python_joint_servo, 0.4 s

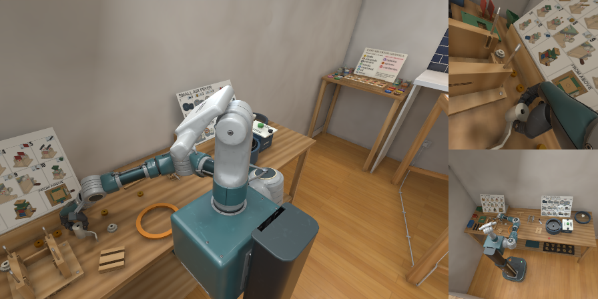R joints 79 -3 -94 68 57 -52 41, 585 245 50, 1 0 -100, 76 65 1, 31, tips 15 21 125, 24 67 126, 7 68 125, -10 40 66, -21 40 59. Torso joints 673. Base. Camera -194 285 815, 57 -60 -55, -70 -71 5
arm.servo_j([1.386, -0.048, -1.645, 1.190, 1.004, -0.910, 0.710])
arm.gripper.move(0.031)
arm.move_thumb(0.015, 0.021, 0.125)
arm.move_index(0.024, 0.067, 0.126)
arm.move_middle(0.007, 0.068, 0.125)
arm.move_ring(-0.010, 0.040, 0.066)
arm.move_little(-0.021, 0.040, 0.059)
torso.move(0.673)
base.move(0.000, 0.000, 0.000)

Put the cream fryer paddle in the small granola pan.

arm.servo_j([1.403, -0.042, -1.632, 1.205, 1.017, -0.930, 0.706])
arm.gripper.move(0.014)
arm.move_thumb(0.016, 0.040, 0.120)
arm.move_index(0.023, 0.060, 0.123)
arm.move_middle(0.006, 0.059, 0.122)
arm.move_ring(-0.010, 0.040, 0.061)
arm.move_little(-0.020, 0.040, 0.056)
